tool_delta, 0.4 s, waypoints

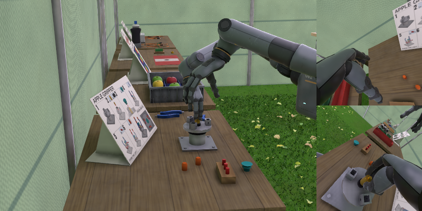R 155 524 1555, 2 100 -2, 9 -2 -100, 14, tips 16 30 123, 25 63 125, 6 60 124, -14 42 56. L 139 353 1246, 0 100 0, 92 0 39, 96, tips 17 13 122, 29 -106 123, 6 -107 125, -18 -107 121. Base. Camera 1510, -1 29 96, 100 2 0

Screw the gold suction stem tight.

R501500500499498578486t505526490i499485495m500490495r500499500 L500500500500500500500 B500500500
